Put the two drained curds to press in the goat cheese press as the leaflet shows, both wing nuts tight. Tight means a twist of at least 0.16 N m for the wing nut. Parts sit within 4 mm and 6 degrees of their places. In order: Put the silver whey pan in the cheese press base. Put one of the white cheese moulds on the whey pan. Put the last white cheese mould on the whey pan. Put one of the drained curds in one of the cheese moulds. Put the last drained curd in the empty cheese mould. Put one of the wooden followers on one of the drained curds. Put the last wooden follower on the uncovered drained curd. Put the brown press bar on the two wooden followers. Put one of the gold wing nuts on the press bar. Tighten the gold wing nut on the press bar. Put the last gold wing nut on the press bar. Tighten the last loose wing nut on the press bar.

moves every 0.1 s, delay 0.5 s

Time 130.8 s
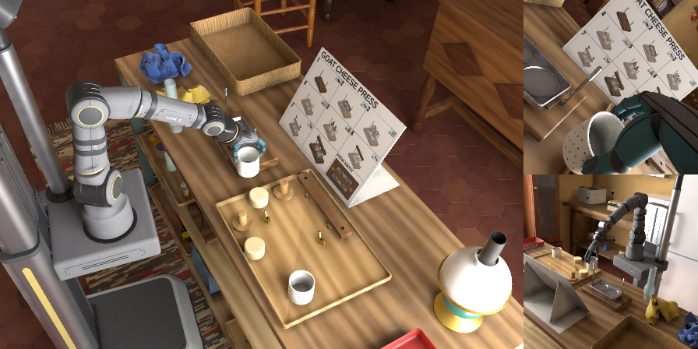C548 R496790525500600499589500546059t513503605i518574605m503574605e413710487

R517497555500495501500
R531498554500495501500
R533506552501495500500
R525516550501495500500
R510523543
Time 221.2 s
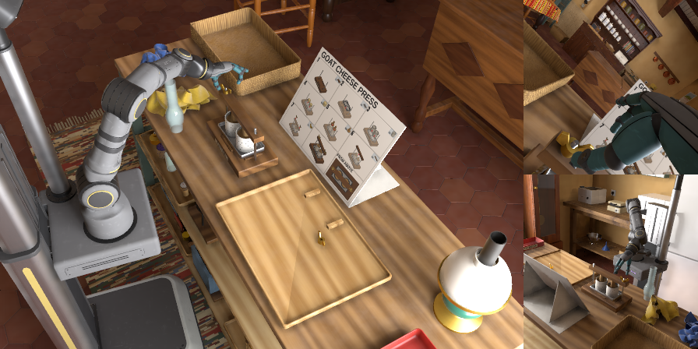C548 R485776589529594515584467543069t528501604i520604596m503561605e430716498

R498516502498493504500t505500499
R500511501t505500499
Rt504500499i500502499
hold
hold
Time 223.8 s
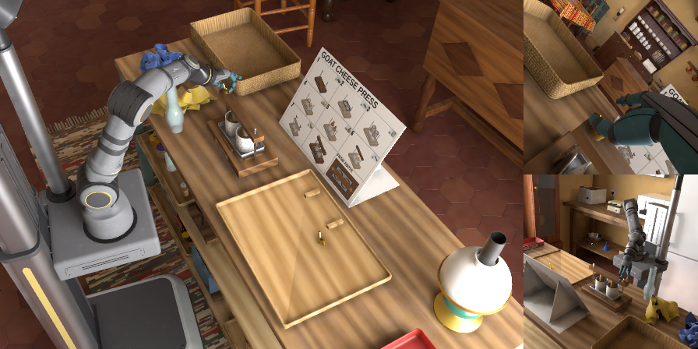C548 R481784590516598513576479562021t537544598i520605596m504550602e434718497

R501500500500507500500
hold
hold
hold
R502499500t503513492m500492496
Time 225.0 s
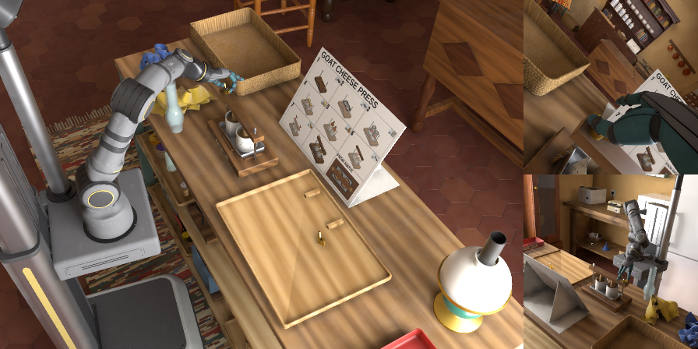C548 R480784591519598509587479544023t539542599i520605596m504551603e434719501

R511478484t485474505i499489506m500512502
R519476470500501501500t485479503i499490505m500508501
R528477457499502502500t485488501i499493503
R532481450499503503500t489494500m500502500
R536489446499503503500
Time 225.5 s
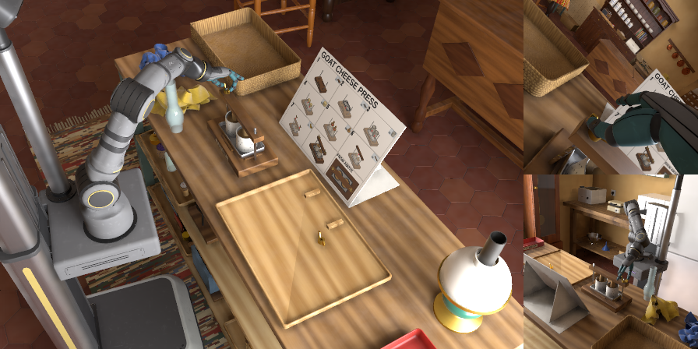C548 R480782591519598509588479543029t537538600i519604597m504556603e434719501

R536497444499503503500t496498500i500499500
R537505444499503503500t498499500i500498501
R537511445498503504500i500497501
R537516445498503504500i500496501
R537518446499503503500i500495501e498500487
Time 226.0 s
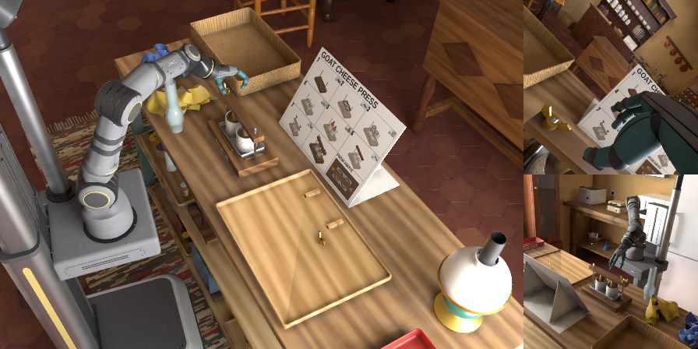C548 R488772577517598508589481542055t517512604i518590604m504568605e427714492

R537520446499503503500i500496500
R536522446499503503500i500496500
R536522446499503503500i500496500
R536523446499504503500i500496500
R535523446499503503500i500496500
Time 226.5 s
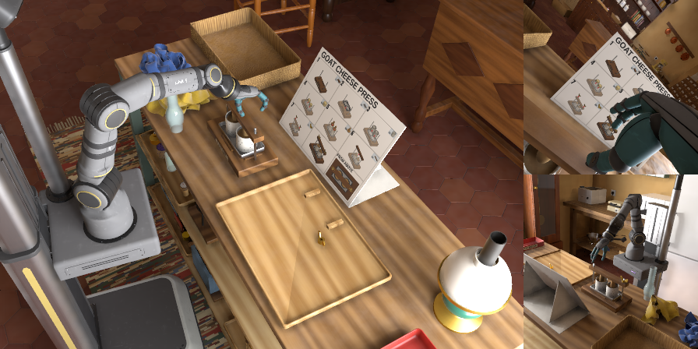C548 R503774552512599506591486538055t513510604i518587605m504569605e422711486

R535524446499503503500i500496500
R535525446499503503500i500495500
R535527447499503502500i500495500
R534529448499503502500i500495500e518519472
R534530449499503503500i500496500
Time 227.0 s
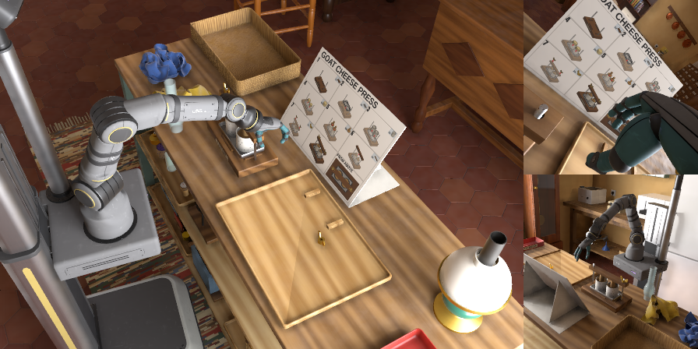C548 R517782528508600504594491534052t513510604i518580605m504569605e429714477

R533532448499504503500i500496500
R533533449499503503500
R532533449
R532532451499502501500
R528529457
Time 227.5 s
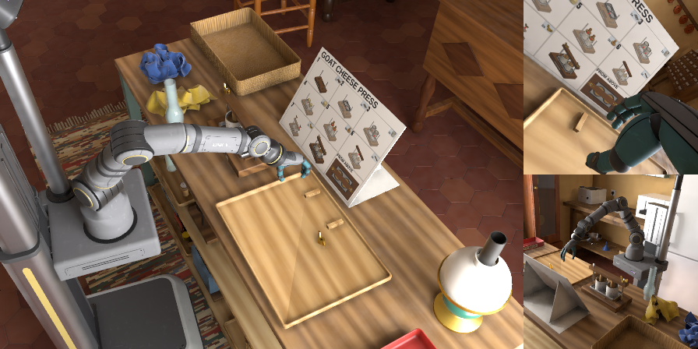C548 R532793504504600502595496530048t513510604i518573605m504569605e440722466

R523524466
R515515478
hold
hold
R502502500
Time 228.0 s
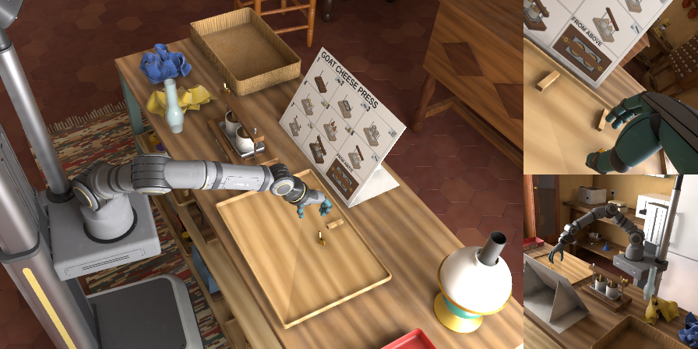C548 R545806481500600501596500526046t513510604i518569605m504569605e450737456

hold
hold
hold
R502502501
hold
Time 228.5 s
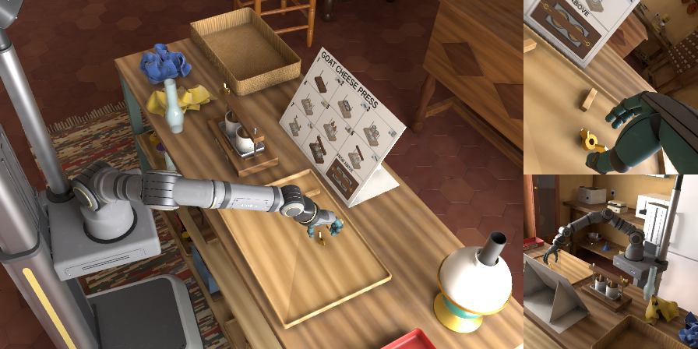C548 R551812472500600500597500526046t513510604i518569605m504569605e454744453

hold
R502513502500499500500t500505500i500494500m500495500
R502522502500498500500t500511500i500489500m500489500
R502524502t500511500i500488500m500488500
R502518501t500511500i500488500m500488500
R502510501t500510500i500489500m500489500
R502506500t500509500i500495500m500495500
Rt500503500i500496500m500496500
Rt500503499i500498499m500499499
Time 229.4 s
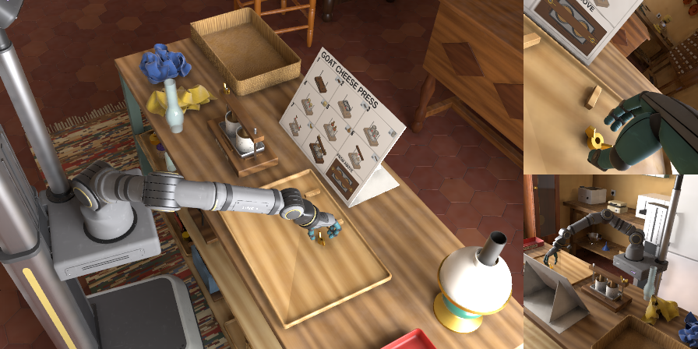C548 R551817472500600500596500527033t513516605i518562605m504562605e455746453

Rt500508497i500494498m500497498
Rt501513496i499492497m500496498
hold
Rt501513496i499492497m500494498
Rt500508497i500494498m500496499
hold
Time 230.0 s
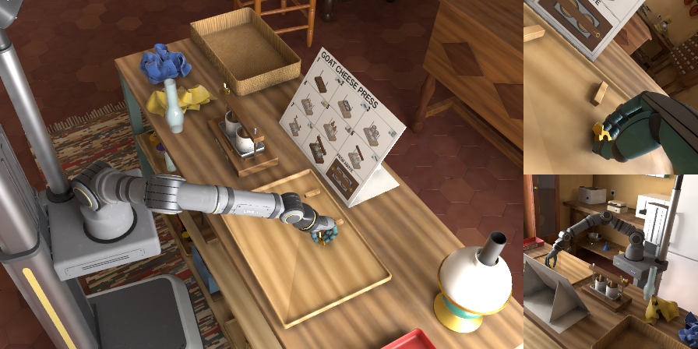C548 R551820473500600500596500527014t513525605i518551606m503552606e456748452

hold
hold
R502502500
hold
hold
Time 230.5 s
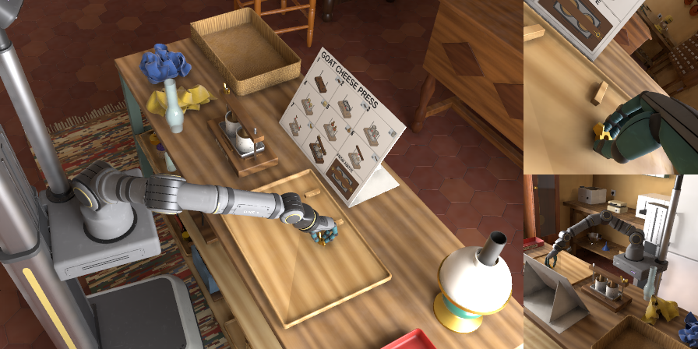C548 R551820473500600500596500527012t513526604i517550605m503551605e456748452

R500495502
R498486506
R491475517500498500500e484475499
R485468527500497500500e480467503
R479463537500496500500e476462506
R476461541500496500500t500510497m501495498e474460510
R474460543500496501500t501512497i500493498e472462512
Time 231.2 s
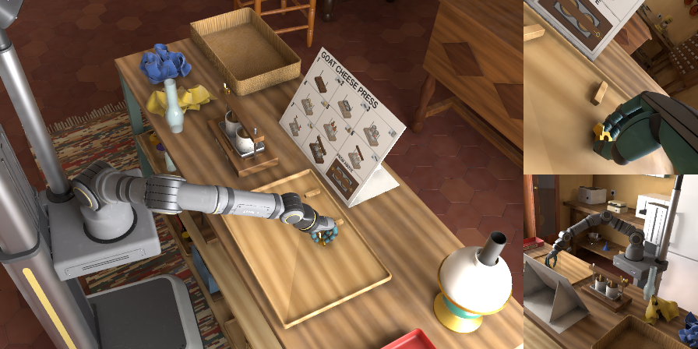C548 R551820473500600500596500527012t513526604i518550605m503551605e455747452

R474461544500496501500t501513497i500492498m501494498
R473463545500496501500m500494498
R473465547500496500500t501513496
R471469549500495501500i499493497
R471473551500495501500
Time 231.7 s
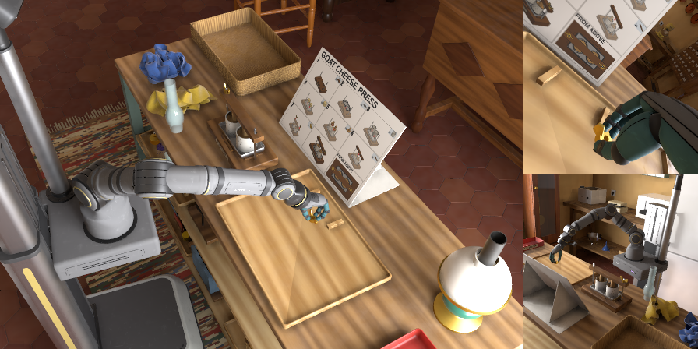C548 R543806484501600500595499531012t513526604i518550605m503551605e449736455

R470476551500495501500
R470477552500496500500e474481519
R469478553501496500500
R470480553501496500500
R469485554500496501500
